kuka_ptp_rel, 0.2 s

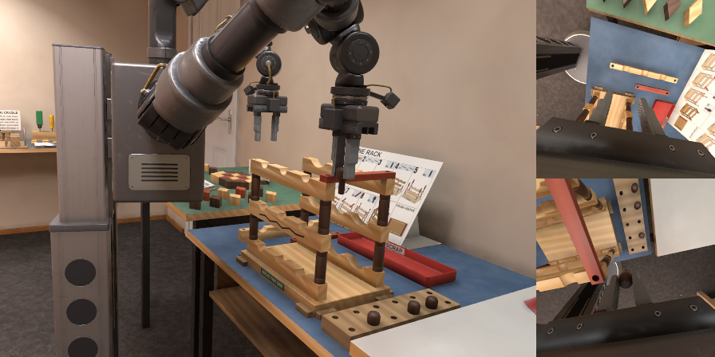R joints 145 47 -120 135 -73 34 -23, 374 -308 308, 0 1 -100, 28 -96 -1, 23. L joints 139 35 -105 139 -68 36 123, 350 210 316, 0 0 -100, 96 28 0, 44. Torso joints 664. Base. Camera 44 -1050 439, 24 95 -19, 97 -24 5

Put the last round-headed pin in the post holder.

R: PTP_REL {A1 -3.94, A2 3.58, A3 -4.88, A4 1.09, A5 0.90, A6 -8.00, A7 -3.39}
R: GRIP(0.4)
L: PTP_REL {A1 0.02, A2 0.01, A3 0.03, A4 0.05, A5 0.02, A6 0.01, A7 0.06}
